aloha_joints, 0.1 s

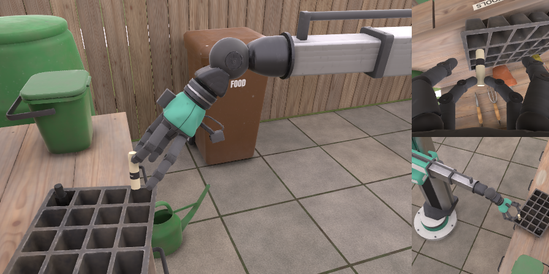R joints -82 149 146 11 -48 -89, 151 936 127, -4 69 -73, -97 16 20, 103, tips 18 -44 147, 18 75 145, -18 13 145, -18 -13 145. Torso joints 836. Camera -356 969 471, 82 -25 -51, -29 -96 0
[-1.428, 0.149, 0.146, 0.184, -0.832, -1.546, 0.82, 0.018, -0.044, 0.147, 0.018, 0.075, 0.145, -0.018, 0.013, 0.145, -0.018, -0.013, 0.145, 0.836]

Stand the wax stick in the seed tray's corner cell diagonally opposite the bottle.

[-1.438, 0.151, 0.148, 0.152, -0.862, -1.700, 0.82, 0.018, -0.045, 0.146, 0.018, 0.075, 0.145, -0.018, -0.001, 0.140, -0.018, 0.001, 0.140, 0.837]
